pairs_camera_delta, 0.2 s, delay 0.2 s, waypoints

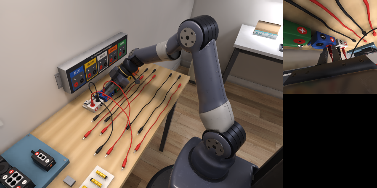R -171 -12 875, -69 69 22, 42 63 -66, 17. Base. Camera 625, 7 -75 -66

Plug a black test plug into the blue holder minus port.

position x=+22 y=-23 z=-10 rotation rx=+0.0 ry=+0.1 rz=-0.6 grip=+13 | base forward=+0 left=+0 turn_left=+0.0
